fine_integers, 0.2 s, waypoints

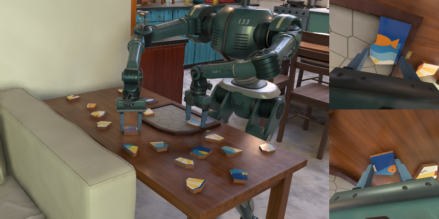R 568 -118 20, 0 0 -100, 80 -60 0, 55. L 331 18 28, 0 -2 -100, 11 99 -2, 79. Base. Camera 1445 884 605, -68 -64 -35, -70 72 5
56762,-11796,1985,28079,14007,-17,5472,33103,1755,2846,1710,31359,-280,7875,0,0,0

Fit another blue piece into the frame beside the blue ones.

56760,-11796,2735,28075,14004,-3,4907,33107,1801,3596,1712,31408,-217,8707,-27,-1,-1
